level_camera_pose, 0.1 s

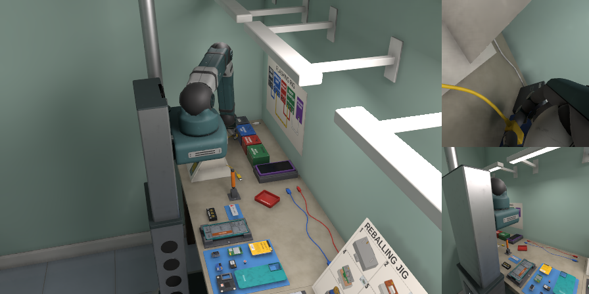R 46 1069 1854, 36 92 17, -19 -10 98, 4, tips 20 33 106, 19 59 108, 6 46 62. Base. Camera 1095, -1 52 85, 100 3 0
R511767713536592517481490598004t500500500i500500500m500500500 B500500500

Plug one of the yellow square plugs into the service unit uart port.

R513767714536592516481490598000t500521487i503480486 B500500499
